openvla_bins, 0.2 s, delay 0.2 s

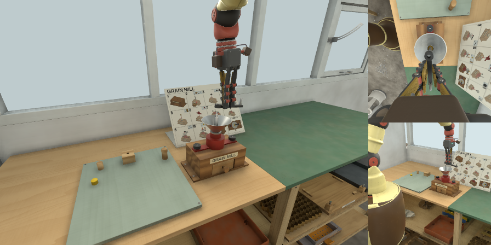R 155 -75 628, 10 92 38, -38 -32 87, 13. Base. Camera 428, -2 -92 -38

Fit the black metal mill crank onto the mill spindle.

127 131 130 131 130 123 0 128 128 128
